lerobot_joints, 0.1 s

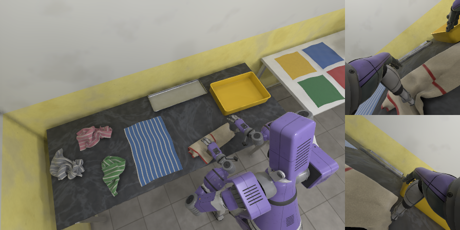R joints 101 49 -114 131 -13 -76 105, 489 -102 74, 49 7 -87, 86 12 50, 96, tips 15 -10 124, 21 102 126, 4 104 125, -13 105 122. L joints 34 42 -55 143 -33 -87 69, 409 130 76, 49 6 -87, -86 -11 -50, 96, tips 16 11 123, 21 -102 126, 4 -104 126, -12 -104 122. Torso joints 428. Base. Camera 98 532 1308, 45 -19 -87, -38 -92 0
{"right_j1.pos": 100.7, "right_j2.pos": 48.8, "right_j3.pos": -114.2, "right_j4.pos": 130.7, "right_j5.pos": -12.6, "right_j6.pos": -75.6, "right_j7.pos": 104.7, "right_grip.pos": 100, "right_thumb_x.pos": 14.7, "right_thumb_y.pos": -10.3, "right_thumb_z.pos": 123.6, "right_index_x.pos": 21.2, "right_index_y.pos": 101.9, "right_index_z.pos": 125.5, "right_middle_x.pos": 4.0, "right_middle_y.pos": 104.1, "right_middle_z.pos": 125.3, "right_ring_x.pos": -12.7, "right_ring_y.pos": 104.8, "right_ring_z.pos": 121.9, "left_j1.pos": 34.4, "left_j2.pos": 41.8, "left_j3.pos": -55.3, "left_j4.pos": 142.8, "left_j5.pos": -33.3, "left_j6.pos": -87.4, "left_j7.pos": 69.1, "left_grip.pos": 100, "left_thumb_x.pos": 15.6, "left_thumb_y.pos": 10.6, "left_thumb_z.pos": 123.5, "left_index_x.pos": 21.2, "left_index_y.pos": -101.9, "left_index_z.pos": 125.5, "left_middle_x.pos": 4.1, "left_middle_y.pos": -103.8, "left_middle_z.pos": 125.8, "left_ring_x.pos": -12.4, "left_ring_y.pos": -104.5, "left_ring_z.pos": 121.7, "t1.pos": 428.5, "forward.pos": 0.0, "left.pos": 0.0, "turn_left.pos": 0.0}

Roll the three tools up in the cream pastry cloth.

{"right_j1.pos": 98.7, "right_j2.pos": 42.8, "right_j3.pos": -113.4, "right_j4.pos": 127.2, "right_j5.pos": -12.3, "right_j6.pos": -78.3, "right_j7.pos": 105.3, "right_grip.pos": 100, "right_thumb_x.pos": 14.8, "right_thumb_y.pos": -10.0, "right_thumb_z.pos": 123.9, "right_index_x.pos": 21.2, "right_index_y.pos": 103.4, "right_index_z.pos": 125.3, "right_middle_x.pos": 4.0, "right_middle_y.pos": 104.2, "right_middle_z.pos": 125.3, "right_ring_x.pos": -12.7, "right_ring_y.pos": 104.6, "right_ring_z.pos": 121.9, "left_j1.pos": 30.8, "left_j2.pos": 49.6, "left_j3.pos": -52.8, "left_j4.pos": 142.8, "left_j5.pos": -32.5, "left_j6.pos": -82.1, "left_j7.pos": 75.2, "left_grip.pos": 100, "left_thumb_x.pos": 15.6, "left_thumb_y.pos": 11.3, "left_thumb_z.pos": 123.6, "left_index_x.pos": 21.2, "left_index_y.pos": -103.7, "left_index_z.pos": 125.1, "left_middle_x.pos": 4.2, "left_middle_y.pos": -103.9, "left_middle_z.pos": 125.8, "left_ring_x.pos": -12.3, "left_ring_y.pos": -104.6, "left_ring_z.pos": 121.6, "t1.pos": 428.2, "forward.pos": 0.0, "left.pos": 0.1, "turn_left.pos": 0.0}
